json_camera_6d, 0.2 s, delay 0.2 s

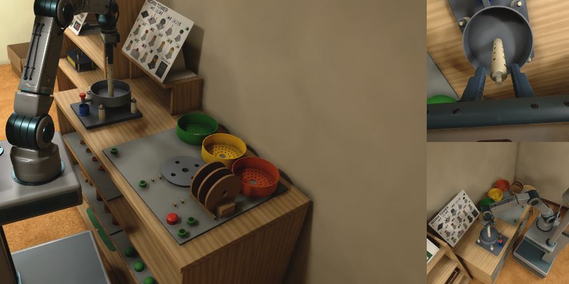R -450 -361 1625, -11 81 57, -39 -56 73, 38. Camera 942, 11 -82 -57
{"arm": {"position": [-0.450, -0.361, 1.625], "rotation": [-0.915, 0.140, -0.377, -0.387, -0.564, 0.729], "gripper": 0.038}}

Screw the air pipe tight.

{"arm": {"position": [-0.451, -0.361, 1.625], "rotation": [-0.399, 0.490, -0.775, -0.910, -0.314, 0.269], "gripper": 0.038}}
